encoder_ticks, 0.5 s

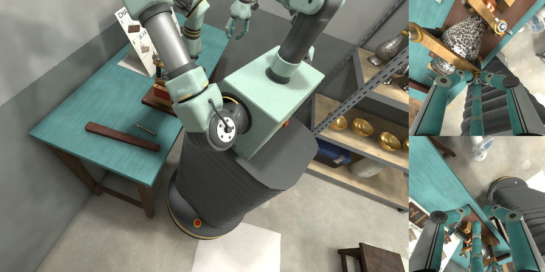R joints 110 66 -88 119 -120 131 48, 385 -338 1030, 0 0 -100, -76 65 0, 28, tips 0 -22 147, 19 11 147, -19 11 147. L joints 132 4 -120 114 -73 65 -17, 366 -22 982, 0 0 -100, 6 -100 0, 17, tips 0 16 147, 15 -9 146, -14 -8 147. Torso joints 306. Base. Camera -83 478 1522, 27 -50 -83, -71 -68 18
3303,2800,1052,3402,678,3540,2591,28,0,-22,147,19,11,147,-19,11,147,3548,2094,687,3341,1221,2789,1852,17,0,16,147,15,-9,146,-14,-8,147,306,0,0,2048

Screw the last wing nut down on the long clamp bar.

3303,2800,1053,3404,678,3541,2593,28,0,-21,146,18,10,146,-19,11,147,3525,2110,714,3347,1181,2819,1558,1,0,6,146,15,-9,147,-14,-8,146,306,0,0,2048
